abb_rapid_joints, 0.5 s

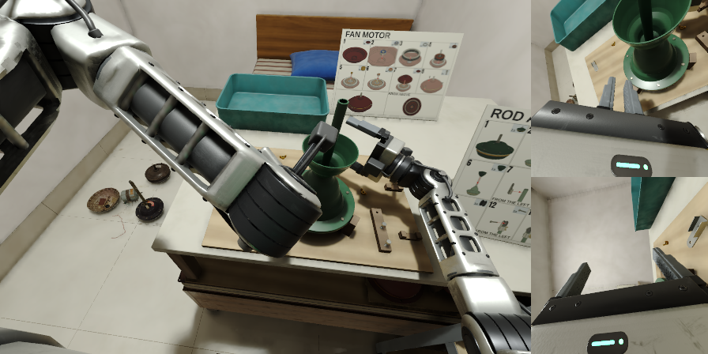R joints 24 17 -9 71 -69 54 -4, 585 -126 152, 54 84 6, 10 1 -99, 110. L joints 100 12 -107 133 -133 99 79, 373 20 214, 73 1 -68, -47 -71 -52, 16. Torso joints 464. Base. Head 8 49. Camera 117 11 514, 65 10 -75, 15 -99 0
T_ROB_R: MoveAbsJ [23.7,17.2,-9.1,71.1,-68.5,54.2,-3.6], vmax, fine, tool0;
T_ROB_R: g_MoveTo 110.0;
T_ROB_L: MoveAbsJ [99.7,12.0,-106.6,133.3,-132.7,99.4,78.9], vmax, fine, tool0;
T_ROB_L: g_MoveTo 16.2;
Set_torso [463.6];
Set_base [0.0,0.0,0.0];
Set_head [8.4,48.7];

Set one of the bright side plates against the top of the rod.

T_ROB_R: MoveAbsJ [23.7,17.2,-9.1,71.1,-68.6,54.2,-3.5], vmax, fine, tool0;
T_ROB_L: MoveAbsJ [94.1,25.8,-116.1,125.9,-145.4,86.3,85.3], vmax, fine, tool0;
Set_head [8.2,48.7];
